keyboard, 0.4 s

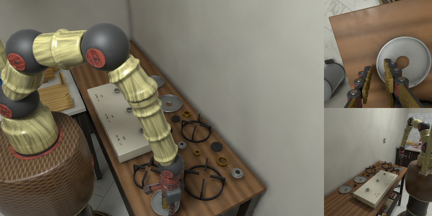R 21 947 502, 0 100 0, -29 0 96, 23. Base. Camera 1008, -1 66 76, 100 1 0

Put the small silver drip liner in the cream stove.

> a1 f19 s1
